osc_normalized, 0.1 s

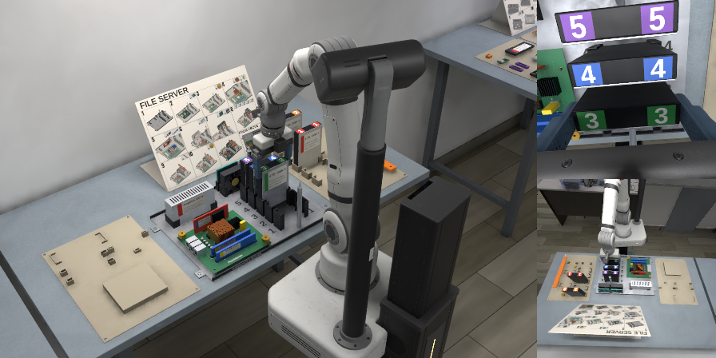R 440 -115 150, 0 1 -100, -13 -99 -1, 101. Base. Camera -610 945 1208, 57 -57 -59, -71 -70 -1

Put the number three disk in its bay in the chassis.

[-0.002, 0.001, -0.024, 0.000, 0.000, 0.000, -0.66, 0.000, 0.000, 0.000]
